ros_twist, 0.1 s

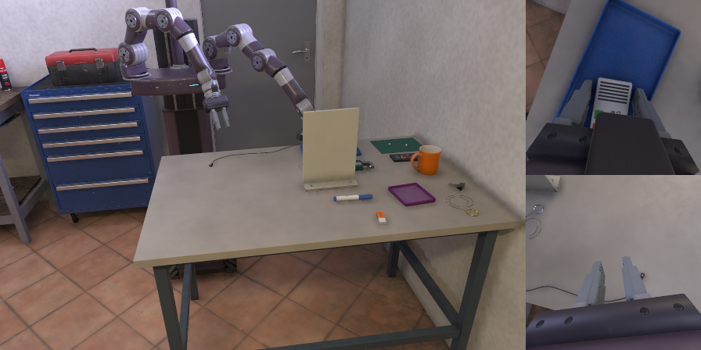R 417 182 971, 58 20 -79, 33 -94 1, 29. L 401 633 826, -10 48 -87, 98 17 -1, 63. Base. Camera 1977 160 1522, -89 10 -45, 13 99 -4

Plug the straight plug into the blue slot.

right_twist: {linear: {x: 0.000, y: 0.000, z: 0.000}, angular: {x: 0.00, y: 0.00, z: 0.00}}
right_gripper: {position: 0.029}
left_twist: {linear: {x: -0.020, y: -0.042, z: 0.150}, angular: {x: 0.00, y: 0.00, z: 0.00}}
left_gripper: {position: 0.063}
cmd_vel: {linear: {x: 0.000, y: 0.000}, angular: {z: 0.00}}
